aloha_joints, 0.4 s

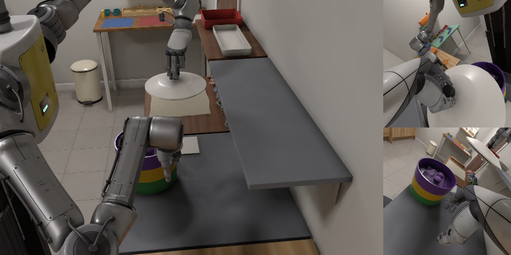R joints 34 48 -46 135 67 -71 -8, 452 -88 218, 0 0 -100, 9 100 0, 59, tips 12 13 134, 26 88 135, 7 89 135, -11 43 71. L joints 100 79 -94 119 140 -58 -66, 499 221 393, 0 0 -100, 31 95 0, 24, tips 15 -30 134, 26 -70 135, 6 -69 135, -12 -47 60. Torso joints 859. Base. Camera 464 -963 919, 6 84 -54, 100 -9 -3
[1.740, 1.385, -1.639, 2.073, 2.442, -1.012, -1.154, 0.23, 0.015, -0.030, 0.134, 0.026, -0.070, 0.135, 0.006, -0.069, 0.135, -0.012, -0.047, 0.060, 0.590, 0.839, -0.794, 2.352, 1.176, -1.242, -0.148, 0.57, 0.012, 0.013, 0.134, 0.026, 0.088, 0.135, 0.007, 0.089, 0.135, -0.011, 0.043, 0.071, 0.859, 0.000, 0.000, 0.000]

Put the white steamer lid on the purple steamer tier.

[1.671, 1.318, -1.675, 2.142, 2.373, -0.933, -1.218, 0.09, 0.014, -0.050, 0.128, 0.024, -0.058, 0.132, 0.006, -0.062, 0.132, -0.012, -0.047, 0.060, 0.590, 0.839, -0.794, 2.354, 1.176, -1.242, -0.147, 0.57, 0.012, 0.013, 0.134, 0.026, 0.088, 0.135, 0.007, 0.089, 0.135, -0.011, 0.044, 0.071, 0.858, 0.000, 0.000, 0.000]
